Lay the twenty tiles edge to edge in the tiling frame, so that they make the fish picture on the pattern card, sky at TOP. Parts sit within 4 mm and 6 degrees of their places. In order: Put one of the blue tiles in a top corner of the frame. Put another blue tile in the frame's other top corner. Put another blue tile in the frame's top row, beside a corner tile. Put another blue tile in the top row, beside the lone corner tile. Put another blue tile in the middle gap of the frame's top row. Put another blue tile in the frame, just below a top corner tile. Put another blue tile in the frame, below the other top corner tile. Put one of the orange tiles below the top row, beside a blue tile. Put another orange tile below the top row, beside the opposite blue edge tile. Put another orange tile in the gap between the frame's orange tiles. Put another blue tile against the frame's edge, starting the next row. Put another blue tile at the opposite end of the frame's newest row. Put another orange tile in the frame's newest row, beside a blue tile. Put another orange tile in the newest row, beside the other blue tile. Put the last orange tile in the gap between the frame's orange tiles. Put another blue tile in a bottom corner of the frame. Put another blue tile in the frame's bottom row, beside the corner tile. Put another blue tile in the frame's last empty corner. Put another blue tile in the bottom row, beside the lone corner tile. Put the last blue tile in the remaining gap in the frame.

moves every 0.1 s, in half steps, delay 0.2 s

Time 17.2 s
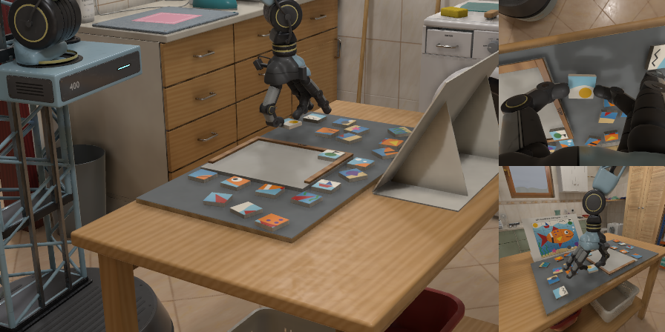C521 R516654739504600505549494587039t500467658i530614666m500530660r470615665e449492720

R467500462500402502500
R467500462500402500500
R469500464500402500500
R467500464500402500500
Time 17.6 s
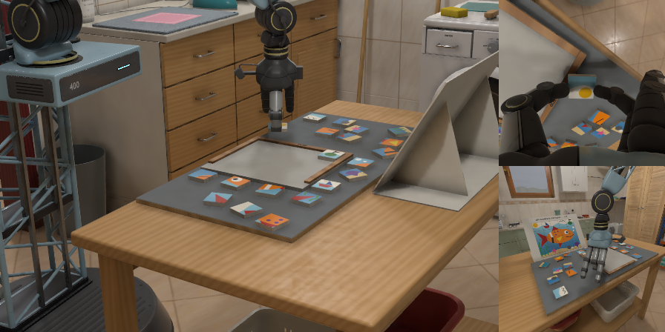C521 R509654731499600505477495597039t500467658i530614666m500530660r470615665e444494704

R469500466500410500500
R474500469500422500500
R481504480500442500500
R488510487500464500500
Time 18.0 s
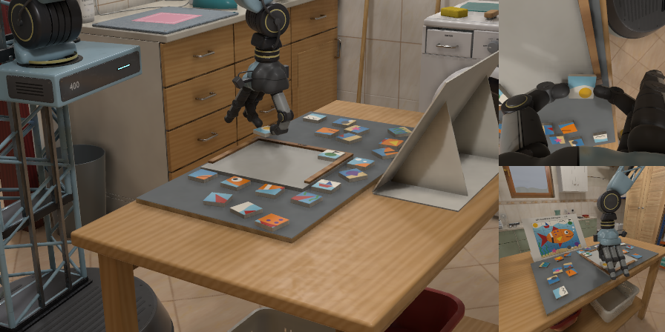C521 R503654725497600503427496568039t500467658i530614666m500530660r470615665e439496691

R493512495500482500500
R498510498
hold
hold
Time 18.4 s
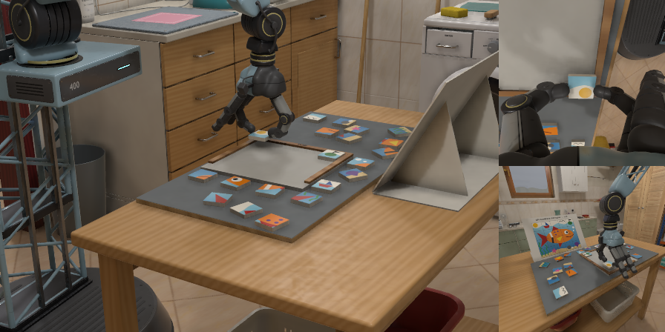C521 R502656723497600503416496554039t500467658i530614666m500530660r470615665e439498688

hold
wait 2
R500502498500500502500
R500506498502500502500
R500510498
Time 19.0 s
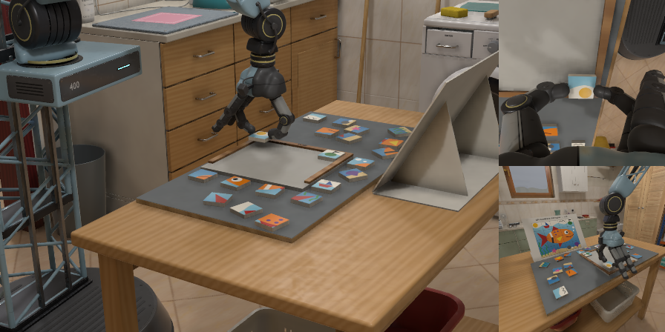C521 R502657723496600503416495554039t500467658i530614666m500530660r470615665e439498688

R498512498
R498512502
R500512502
R499508504
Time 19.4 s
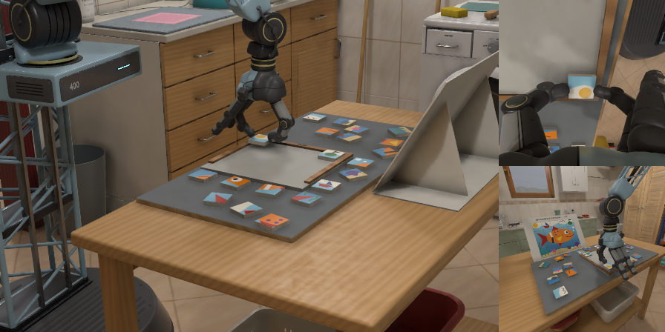C521 R502659723496600504416495554039t500467658i530614666m500530660r470615665e440500687

R499504504
R499500504
hold
hold
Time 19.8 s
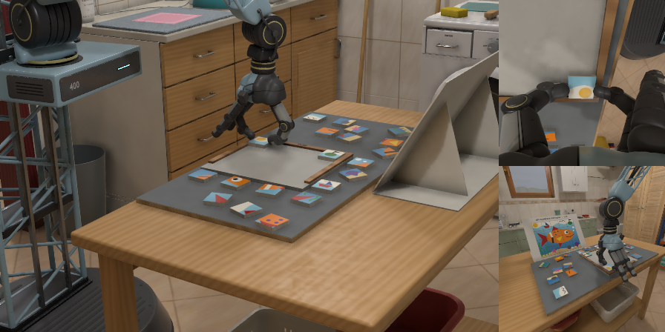C521 R502660724496600503416495554039t500467658i530614666m500529660r470615665e441501687

hold
Rt500501499i500502498m500499499
R500498500t500501500i500501500m500501500
R500494500t500499500
R500490500
R500482500t500498500i500501500m500502500
R500476502t500497500i500503498m500504500r500503498
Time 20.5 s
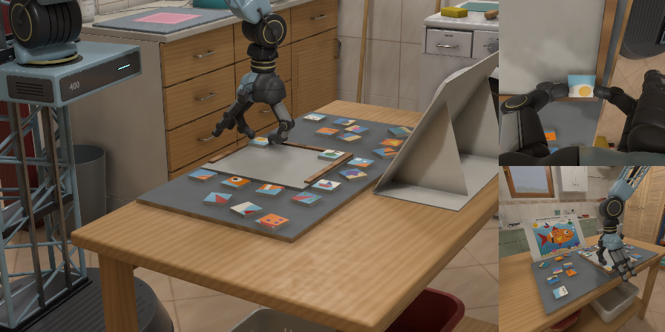C521 R501659724496600503416495555040t500466658i530614666m500530660r470615665e441500687

R506476511i500507495m500504500r500506495
R515482524i500507494r500507494
R532490546r500506495
R546496568i500505496r500505496
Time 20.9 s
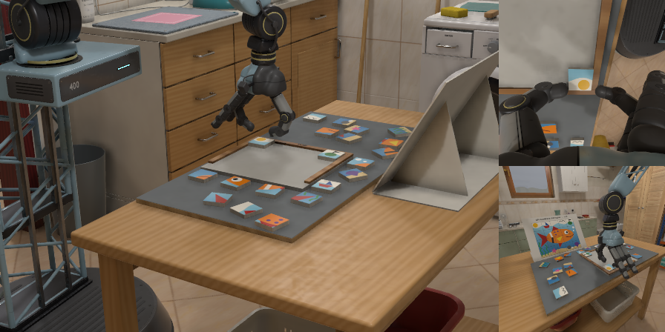C521 R504654727496600503416495555047t500464658i530619662m500534660r470621660e439498689

R559500589498502500500i500505496
R564500600i500505496r500501499
R569500604500502498500i500503497
R566500602500502498500
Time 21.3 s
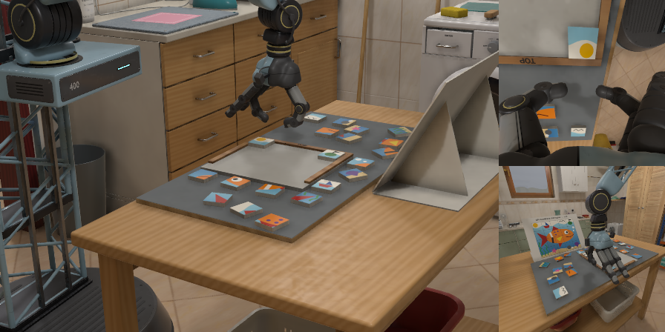C521 R515654744496600503417495555047t500464658i530623659m500534660r470624657e450502698

R566500602500502498500
R566502602500502498500r500502498
R561508593500502498500
R551516580500502498500
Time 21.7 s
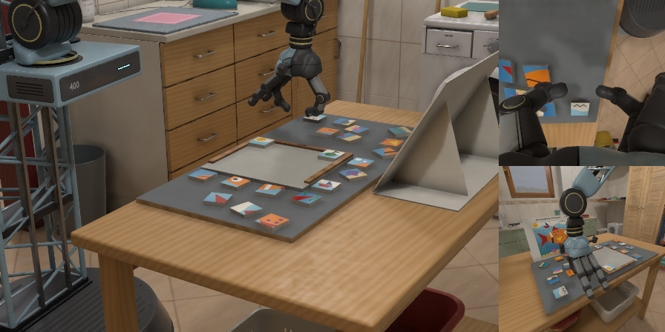C521 R529654766496600503418495557047t500464658i530625657m500534660r470623659e463509711

R536524556r500503497
R523524533
R510518513
R503510504500500498500
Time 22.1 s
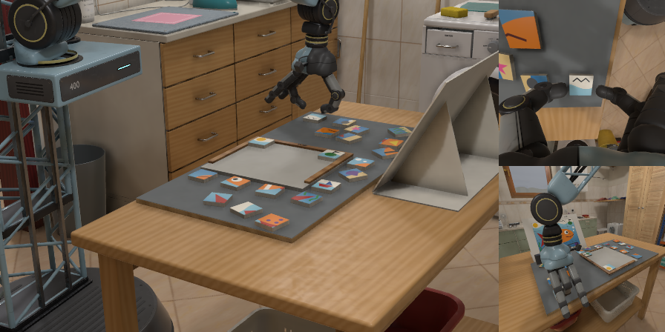C521 R538659780496600502418496558047t500464658i530625657m500534660r470622659e472517720

hold
R500500500500500498500
hold
hold
